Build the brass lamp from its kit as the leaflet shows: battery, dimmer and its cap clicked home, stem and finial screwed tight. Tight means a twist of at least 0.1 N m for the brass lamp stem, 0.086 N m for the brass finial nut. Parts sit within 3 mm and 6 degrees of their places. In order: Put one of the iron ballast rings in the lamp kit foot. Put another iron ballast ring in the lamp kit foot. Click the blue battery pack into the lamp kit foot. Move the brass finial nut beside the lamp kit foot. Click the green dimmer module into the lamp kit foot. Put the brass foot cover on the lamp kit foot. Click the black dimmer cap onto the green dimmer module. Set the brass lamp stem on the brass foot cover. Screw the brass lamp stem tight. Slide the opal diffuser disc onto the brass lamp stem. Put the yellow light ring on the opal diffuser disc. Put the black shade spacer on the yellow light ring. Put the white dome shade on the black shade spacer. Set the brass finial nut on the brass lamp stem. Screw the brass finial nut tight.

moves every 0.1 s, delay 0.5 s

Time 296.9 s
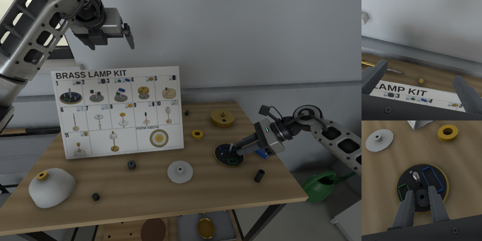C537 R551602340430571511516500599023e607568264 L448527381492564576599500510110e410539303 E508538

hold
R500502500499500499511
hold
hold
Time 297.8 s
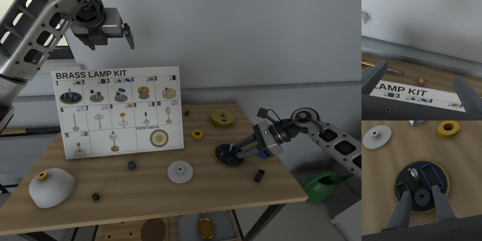C537 R551605340431571511515500599034e607569264 L448527381492564576599500510110e410539303 E508538

R489466499
R475475497500502499500
R462485495500503498516
R454492495500504498500e487505511
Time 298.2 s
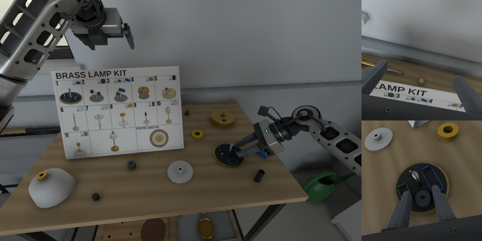C537 R551600340431571511516500599034e608566265 L448527381492564576599500510110e410539303 E508538

R450496494499504498500
R449499494499504498500
R449500494500504498500
R449501494500504498500
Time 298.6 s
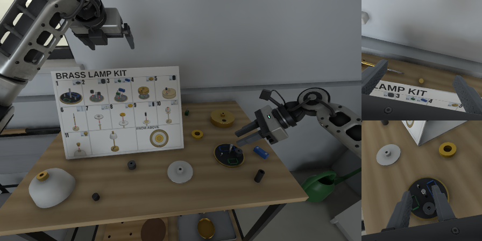C537 R544587339432572512518500598034e607563267 L448527381492564576599500510110e410539303 E508538

R449503493499504498500
R449504493499504498500
R450506494500504498500
R450507494500504498500
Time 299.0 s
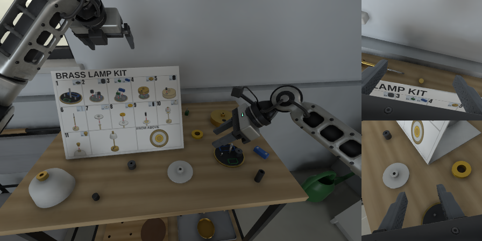C537 R523586337435575516524500597050e599565274 L448527381492564576599500511110e410539303 E508538

R450508494499504498500
R450509493499504498500
R451510493499504498500
R453511494500504498500
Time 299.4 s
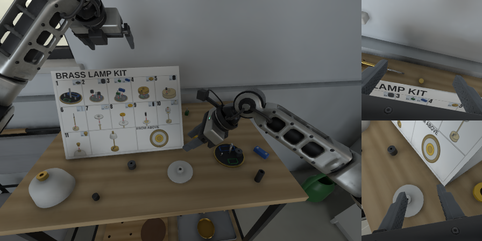C537 R501587334439577519530500596050e587566281 L448527381492564576599500511110e410539303 E508538

R458512495500503498500
R465513495499503498500
R473514496499503499500
R481515497
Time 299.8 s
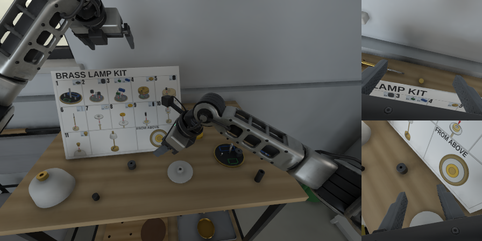C537 R482591331442579521534501594050e575567286 L448527381492564576599500511110e410539303 E508538

R490512498500501499500
hold
R499500500
hold
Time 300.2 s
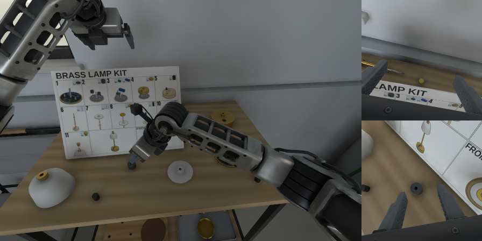C537 R463596329446581523540501592050e556567288 L448527381492564576599500511110e410539303 E508538

R500500500
R500504500500500501500
R499511501501500501500
R499515502501500501500
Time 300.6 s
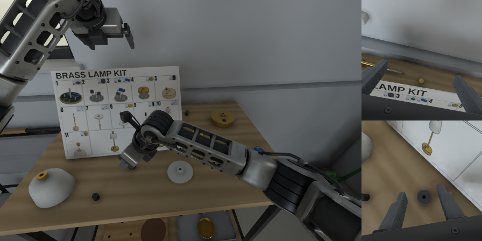C537 R459600328447582523541500591050e553568288 L448527381492564576599500510110e410539303 E508538

R499514501
R500509500
hold
hold
R500500500500500500465
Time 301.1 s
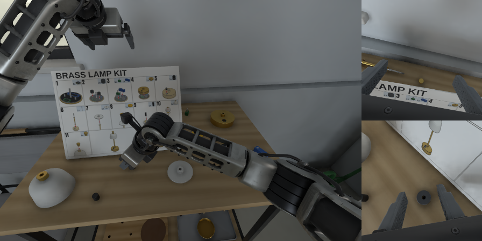C537 R459603329446581524541500591050e554570287 L448527381492564576599500510110e410539303 E508538

hold
hold
hold
hold
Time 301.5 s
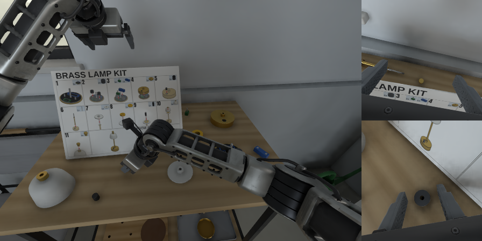C537 R458606329446581524541500591050e554571286 L448527381492564576599500510110e410539303 E508538

hold
R500498500e498502498
R501489500500499500500
R505480500500497500500
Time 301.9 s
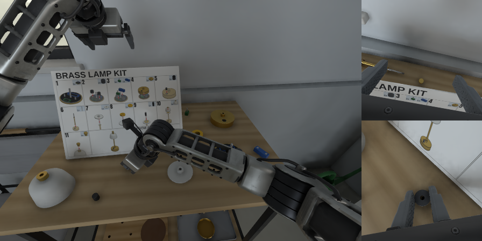C537 R458606329446581524541500591024e554571286 L448527381492564576599500510110e410539303 E508538

R518475502500494500500
R531474504500491500500
R541477505500489500500
R546481506500488500500
R548485506500487500500
R550487506500487500500
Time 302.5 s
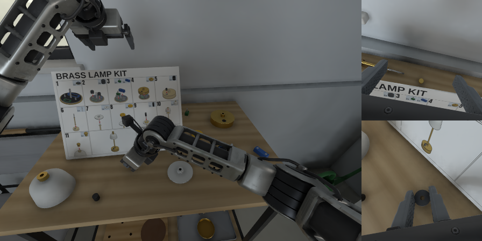C537 R460601329445581523538500592024e556569287 L448528381492564576599500510110e410539303 E508538

R550489506500487500500
R550490506499488500500
R551492506499488500500
R551493506500488500500
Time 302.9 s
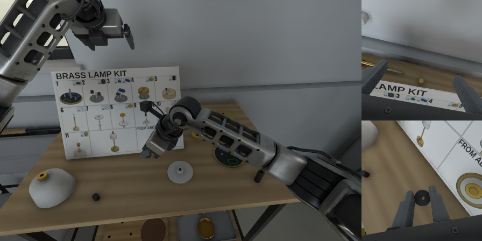C537 R478592331442580514523500597024e572565288 L448528381492564576599500510110e410539303 E508538

R551494506500487499500
R551496506500487499500
R551499506500488500500e514496494
R550504506500489500500
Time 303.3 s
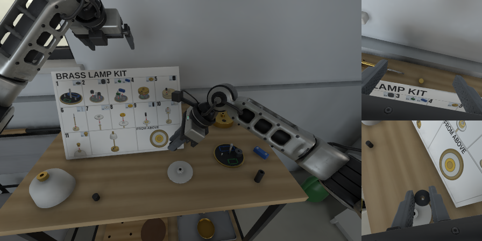C537 R496588333441580504507500600024e582563286 L448528381492564576599500510110e410539303 E508538

R540511504500490500500
R526518503500492500500
R513525501500495499500
R504528500
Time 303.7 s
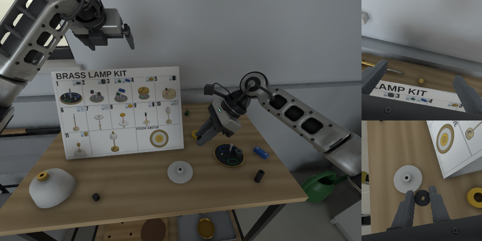C537 R518585336441581493488500599024e591559283 L448528381492564576599500510110e410539303 E508538

R500524500
R500518501
R500510500
hold
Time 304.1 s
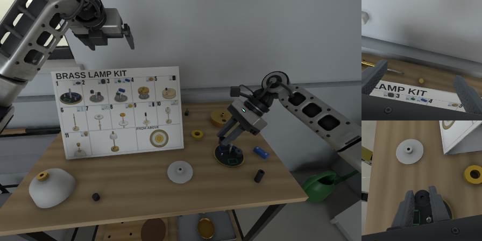C537 R535589337442580485474500597024e595559281 L448528381492564576599500510110e410539303 E508538

hold
hold
R500500500
R500501500
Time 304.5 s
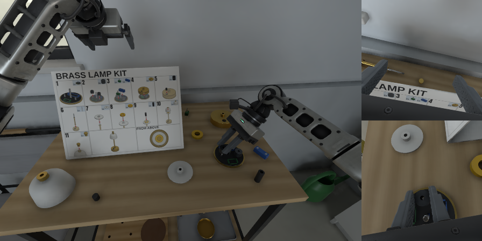C537 R536600338443581484472500596024e594563280 L448528381492564576599500510110e410539303 E508538

R500503500
R500504500
R499505500
R500505500
R500506500
R500506500
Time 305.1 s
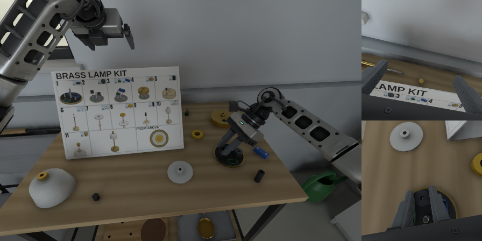C537 R536600337443581484472500596024e594563279 L448528381492564576599500510110e410539303 E508538

R500505500
R500504500
hold
hold
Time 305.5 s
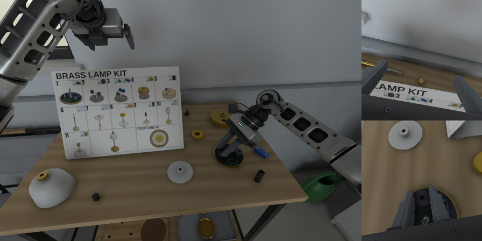C537 R536603338443581484472500596024e593564279 L448528381492564576599500510110e410539303 E508538

E498500
E482504
E453510
E421516
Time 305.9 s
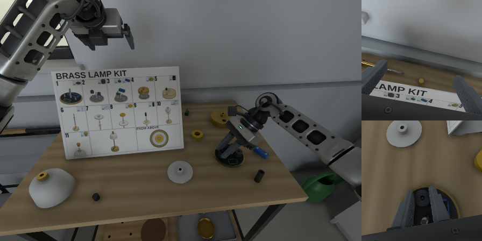C537 R536604338443581484472500596024e593564279 L448528381492564576599500510110e410539303 E508538

E402519
E404519
E427514
R500501500
hold
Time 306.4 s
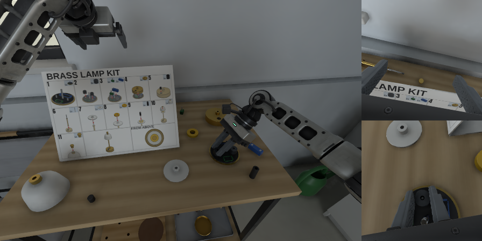C538 R529604340444581480466500594024e589564285 L438527378487564575599500517110e406538297 E505538

hold
hold
hold
hold
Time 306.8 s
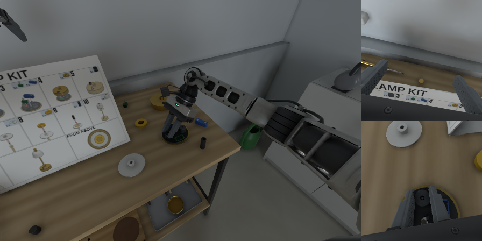C543 R484603343456581461433500574024e561562315 L386526343460564565585500553110e386537257 E482543

hold
R500501500500500500510
R500501500500500500509
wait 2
R500493500
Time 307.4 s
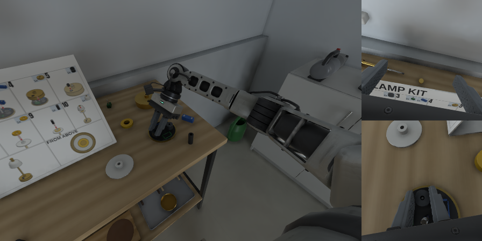C543 R477602341458581458428500570024e555562319 L379525336455564562581500558110e385537250 E479544

R500481500
R500468501500503500500
R502461502500508500500
R507465506499515501500
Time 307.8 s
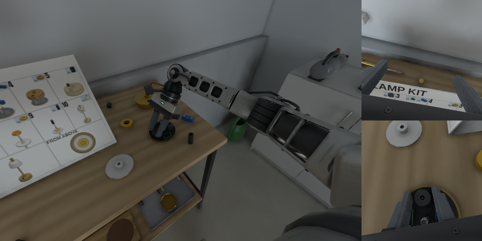C543 R477603341459581458429500570033e556562319 L379525336455564562581500558110e385537250 E479544

R516479512498522502500
R522492518498526503508
R526500520498528504500
R526504521499528504500
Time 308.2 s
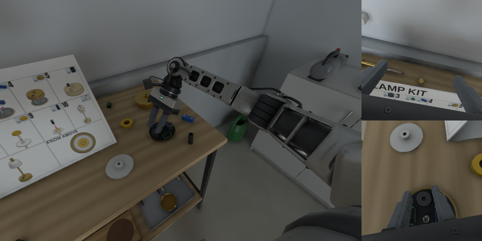C543 R477593342457581459431500572033e558558320 L379525336455564562581500558110e385537250 E479544

R527507521499528504500
R527508521499528503500
R527510521500528503500
R526511520500527504500
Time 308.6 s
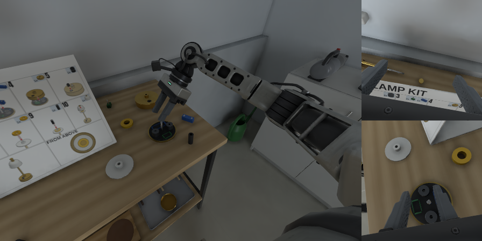C543 R484585347444578474458500591041e573559317 L379525336455564562581500558110e385537250 E479544

R526515519500527504500
R522517517501526503500
R515518512501522502500
R508515507501515502500
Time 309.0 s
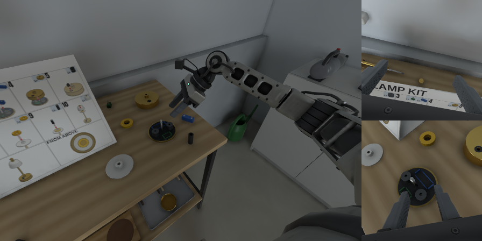C543 R496588356434575499498500600041e588560310 L379525336455564562581500558110e385537250 E479544

hold
R501502501500502500500
hold
hold
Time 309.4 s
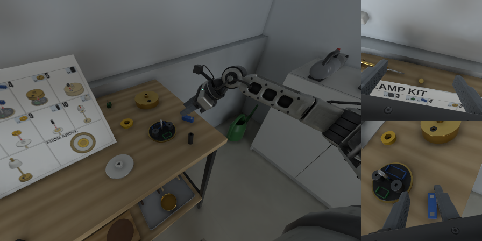C543 R505594363434572523532500595041e596560304 L379525336455564562581500558110e385537250 E479544

R500508499
R501515498500501500500
R502517498
R501513499500500500467
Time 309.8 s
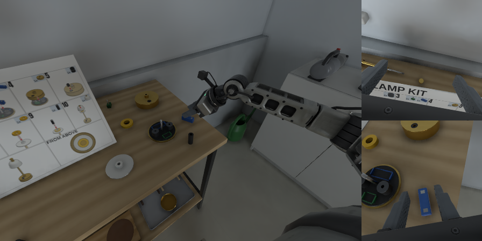C543 R507598365437571532545500589041e598561302 L379525336455564562581500558110e385537250 E479544

R500508500
hold
hold
hold
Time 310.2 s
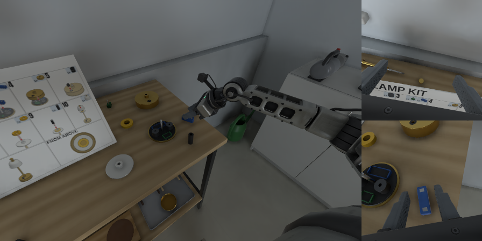C543 R507602365437571532546500589041e598562301 L379525336455564562581500558110e385536250 E479544

hold
R500500500
R500492499500497500500
R498481498500492500500
R491474496500485500500
R483473494500478499500
R477477492500475500500
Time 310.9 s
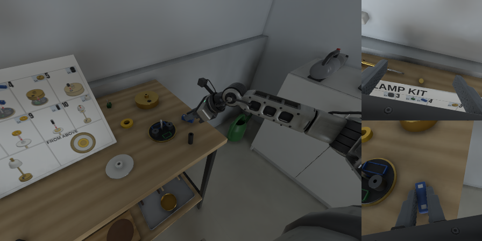C543 R507604365437571532546500589016e598563301 L379525336455564562581500558110e385537250 E479544

R474480491499474500500
R472483491499474500500
R471484490500475500500
R471487490500475500500
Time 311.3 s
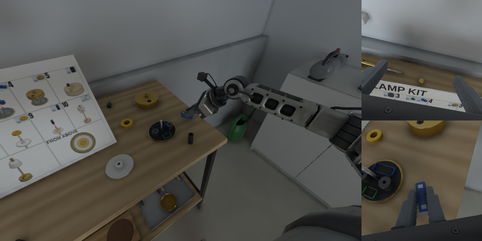C543 R506597364434571525535500594016e597561303 L379525336455564562581500558110e385537250 E479544

R471489490500475500500
R471493491500476500500
R474499491501477500500
R482511493501480500500
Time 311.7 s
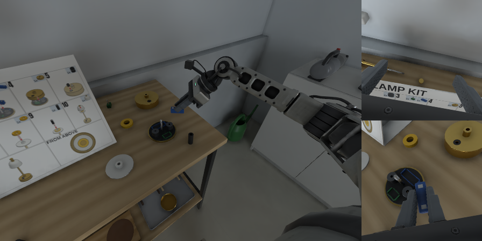C543 R495589360430571498498501600016e585561311 L379525336455564562581500558110e385536250 E479544

R491523495500484500500
R497529498500491500500
R499529500
R500524500
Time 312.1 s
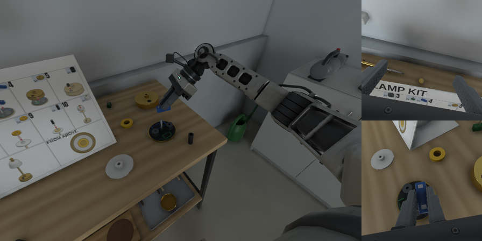C543 R483584356435571473462501593016e567558319 L379525336455564562581500558110e385536250 E479544

R500517500
R500509500
hold
hold
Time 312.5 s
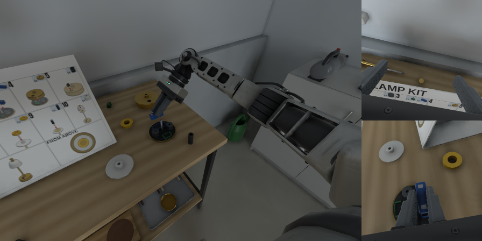C543 R478593354443571459441500581016e555559320 L379525336455564562581500558110e385536250 E479544

R502500499
R503501498
R503501498499501501500
R502501498
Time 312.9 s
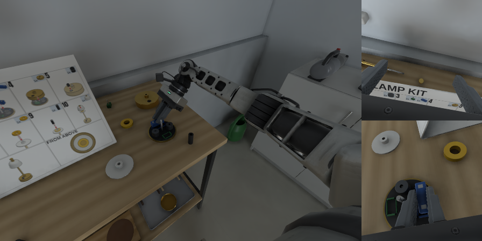C543 R478599354443571459442500581016e554561320 L379525336455564562581500558110e385536250 E479544

R501502498
R500504499
R500506500
R500507500
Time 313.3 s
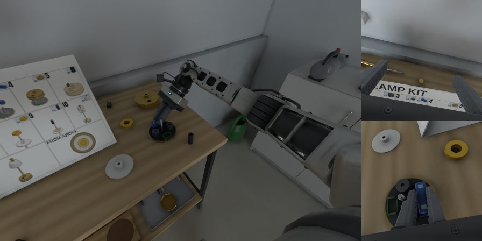C543 R479600353443571459442500581016e555561319 L379525336455564562581500558110e385537250 E479544

R500509500
R500513500
R500514499
R500516499
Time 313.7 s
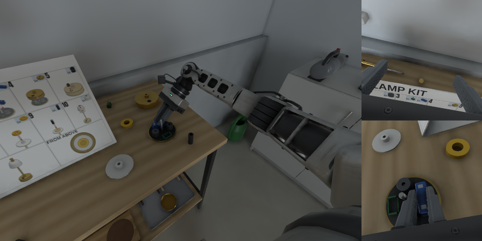C543 R479601353442570459442500582016e556562319 L379525336455564562581500558110e385537250 E479544

R500517499
R500516499
R500511499
R500507499
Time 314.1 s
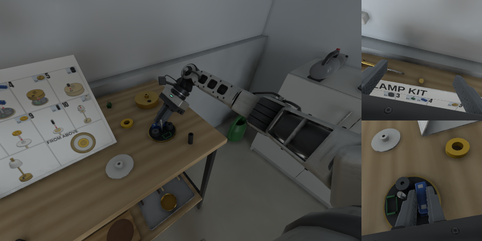C543 R479602353441569459442499582016e555562319 L379525336455564562581500558110e385537250 E479544

R500506499
hold
hold
hold
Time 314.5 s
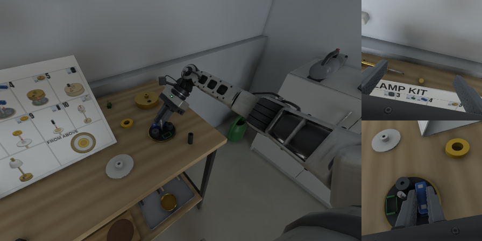C543 R479602353441569459442499582016e555563319 L379525336455564562581500558110e385537250 E479544

R500500500500500500500
hold
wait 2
R500500500500500500510
R500500500500500500504
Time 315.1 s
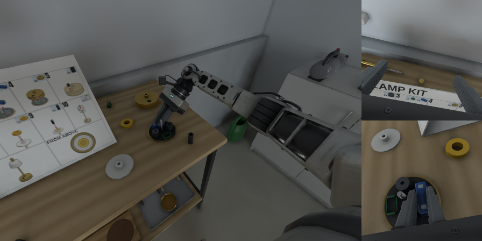C543 R479602353441569459442499582016e556563319 L379525336455564562581500558110e385537250 E479544

hold
R500501500
R500497500500500499500
R500488500500500498500
R501477499501501499500
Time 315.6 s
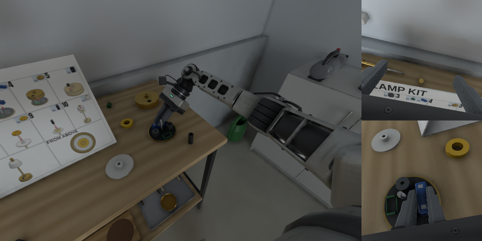C543 R479602353441569459442499582026e556563319 L379525336455564562581500558110e385536250 E479544

R501467498501502499500
R503463495500506500500
R507465486500513500500
R513471477500519500500
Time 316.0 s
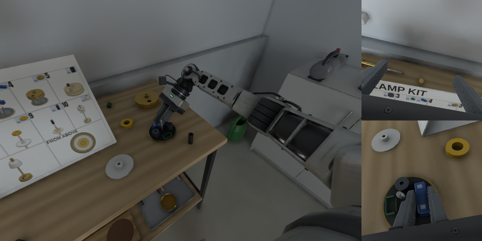C543 R479601353441569459442500582020e556562319 L379525336455564562581500558110e385536250 E479544

R516473469499522500500
R518474465499524501500
R519476463499524501500
R519479463499522500500
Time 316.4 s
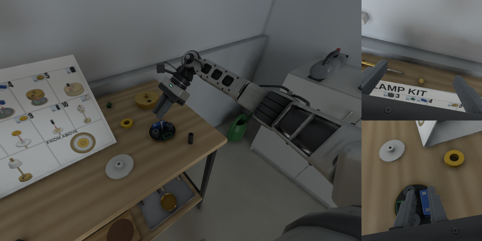C543 R480587351440571463448500585020e565559319 L379526336455565562581500558110e385536250 E479544

R516482468499520500500
R513486474500516500500
R508492484500509501500
R503498494
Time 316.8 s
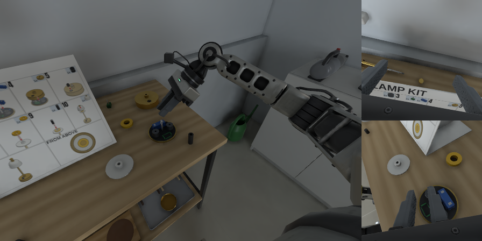C543 R487576338431571485479500598020e588557311 L379525336456564562581500558110e385537250 E479544

R500501500499500500500
hold
hold
B500500504
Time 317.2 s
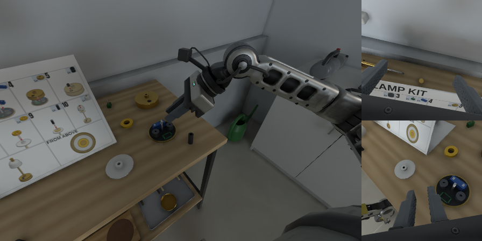C543 R493568325429571504506499600020e599552305 L379525336455564562581500558110e385537250 E479544

B500500512
B500500521
L499500499 B500500529
B500500537
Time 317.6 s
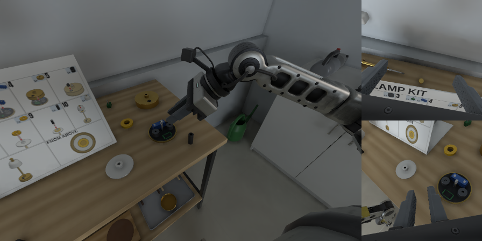C543 R494569325429570504507500600020e599552305 L379525336455564562581500558110e385536250 E479544

R499500500 L499500499 B500500545
B500500552
B500500558
B500500564
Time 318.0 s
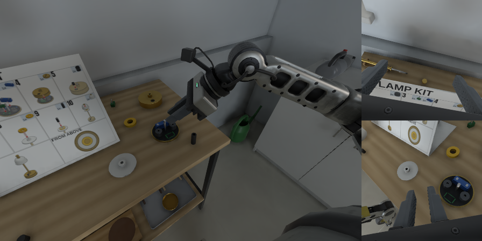C543 R494569325429570504506500600020e599552305 L379525336455564562581500558110e385537250 E479544

B500500570
L499500499 B500500575
B500500578
B500500581
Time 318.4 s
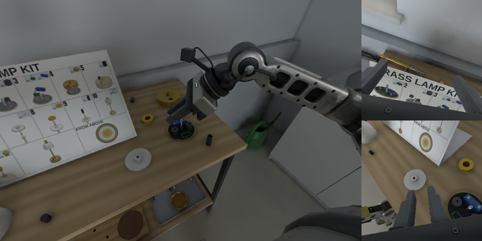C543 R493569325429570504506500600020e597552307 L378525335455564562581500558110e384537246 E479544

B500500583
R499500500 B500500585
B500500585
B500500584
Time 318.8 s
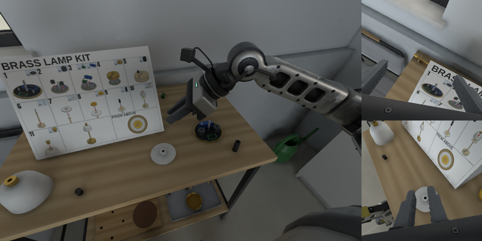C543 R493569325429571504506500600020e599552305 L378525335455564562581500558110e385537249 E479544

B500500582
B500500580
B500500577
B500500572
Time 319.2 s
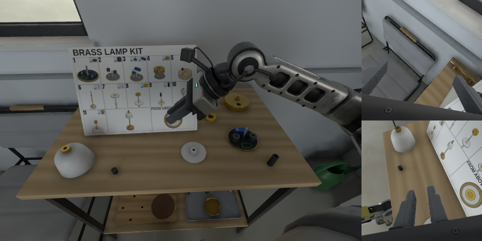C543 R493569325429570504506500600020e596552308 L378525335456564562581500558110e384537245 E479544

B500500567
R501500500 B500500562
B500500556
B500500549
